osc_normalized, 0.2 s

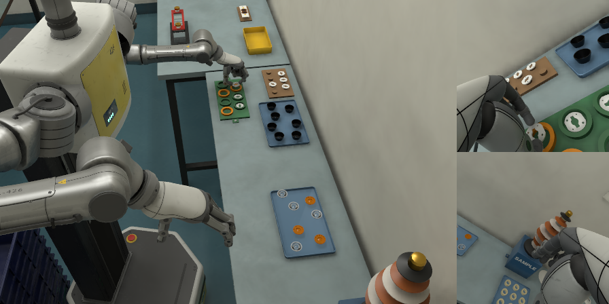R 419 -377 1241, 5 1 -100, 98 18 5, 104, tips 9 -10 133, 25 112 135, 7 113 135, -11 113 131. L 336 627 833, 8 -4 -100, -94 -35 -6, 12, tips 16 -31 123, 18 -70 124, 7 -48 73, -11 -45 65. Base. Camera 577 -823 1920, -13 69 -71, 99 16 -3

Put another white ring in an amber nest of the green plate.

[0.000, 0.000, 0.000, 0.000, 0.000, 0.000, -1.00, 0.000, 0.000, 0.000, 0.000, 0.000, 0.000, 0.000, 0.000, 0.000, 0.000, 0.000, 0.000, 0.004, 0.008, -0.048, 0.000, 0.000, 0.000, 1.00, 0.000, 0.000, 0.000, 0.000, 0.000, 0.000, 0.000, 0.000, 0.000, 0.000, 0.000, 0.000, 0.000, 0.000, 0.000]
